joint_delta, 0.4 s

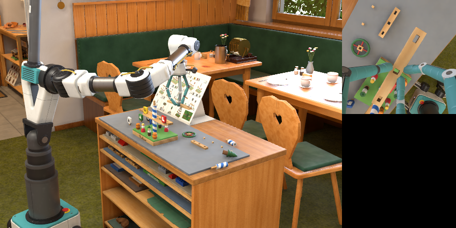R joints 121 77 -94 87 -86 108 17, 500 -483 991, 1 0 -100, -99 12 -1, 18, tips 0 -19 199, 10 9 198, -10 9 197. Torso joints 243. Base. Camera -986 -1862 1628, 68 66 -32, 69 -72 0

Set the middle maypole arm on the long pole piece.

R540409469597583484734485t500510498i497495498m503495498 T499 B500500500
